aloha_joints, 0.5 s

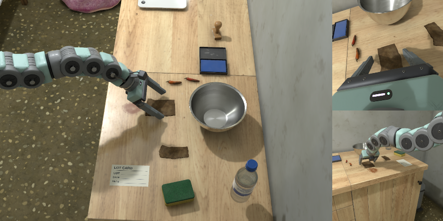R joints 56 5 3 18 -13 -17 30, 343 -580 26, 10 -66 -74, -99 -15 0, 101. Torso joints 515. Base. Camera -468 -766 1187, 56 11 -82, 21 -98 1
[0.983, 0.094, 0.061, 0.315, -0.225, -0.294, 0.524, 0.92, 0.515, 0.000, 0.000, 0.000]

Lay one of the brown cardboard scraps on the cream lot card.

[0.985, 0.092, 0.062, 0.309, -0.225, -0.284, 0.529, 0.80, 0.515, 0.000, 0.000, 0.000]
